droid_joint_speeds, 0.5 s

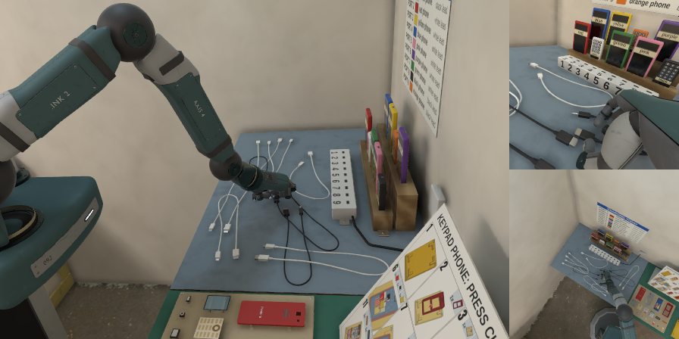R joints -45 54 106 -25 42, 464 455 15, -11 46 -88, 97 23 0, 14, tips 18 27 106, 18 67 108, 7 44 74. Torso joints 682. Base. Camera 619 -487 606, -19 87 -46, 98 15 -11

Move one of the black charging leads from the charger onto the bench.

[0.00, 0.09, -0.06, -0.03, 0.00, 0.85, 0.000, 0.000, 0.000, 0.000, 0.000, 0.000, 0.000, 0.000, 0.000, 0.000, 0.000, 0.000, 0.000]
